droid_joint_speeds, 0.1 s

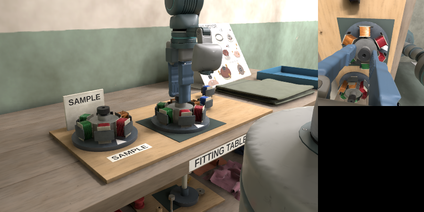R joints 17 35 115 -1 30 -92, 495 -144 89, -1 -1 -100, -97 24 1, 39. Torso joints 250. Camera -17 343 292, 75 -59 -31, -62 -78 -1

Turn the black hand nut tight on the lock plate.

[0.08, 0.02, -0.03, 0.00, -0.02, -2.29, 0.57, 0.000]
